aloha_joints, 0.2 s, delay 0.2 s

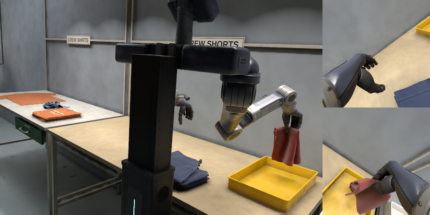R joints -29 53 50 86 -22 -78 -27, 634 -213 268, 14 0 -99, 99 0 14, 3, tips 11 33 125, 22 50 125, 3 52 127, -13 49 123, -28 49 109. L joints 12 8 9 128 14 -91 -15, 431 268 242, 17 -1 -98, -98 0 -17, 68, tips 15 -5 125, 21 -88 125, 4 -88 125, -13 -88 121, -28 -88 109. Torso joints 697. Base. Camera -761 -642 612, 72 67 -20, 69 -72 6
[0.202, 0.136, 0.157, 2.242, 0.249, -1.592, -0.259, 0.71, 0.015, -0.005, 0.125, 0.021, -0.088, 0.125, 0.004, -0.088, 0.125, -0.013, -0.088, 0.121, -0.028, -0.088, 0.109, -0.504, 0.919, 0.868, 1.500, -0.380, -1.361, -0.474, 0.03, 0.011, 0.033, 0.125, 0.022, 0.050, 0.125, 0.003, 0.052, 0.127, -0.013, 0.049, 0.123, -0.028, 0.049, 0.109, 0.697, 0.000, 0.000, 0.000]

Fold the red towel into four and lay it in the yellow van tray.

[0.203, 0.136, 0.157, 2.242, 0.251, -1.592, -0.259, 0.70, 0.015, -0.005, 0.125, 0.021, -0.088, 0.125, 0.004, -0.088, 0.125, -0.013, -0.088, 0.121, -0.027, -0.088, 0.109, -0.505, 0.919, 0.867, 1.501, -0.382, -1.361, -0.473, 0.00, 0.020, 0.072, 0.106, 0.018, 0.028, 0.114, 0.005, 0.037, 0.119, -0.012, 0.047, 0.122, -0.028, 0.050, 0.109, 0.697, 0.000, 0.000, 0.000]
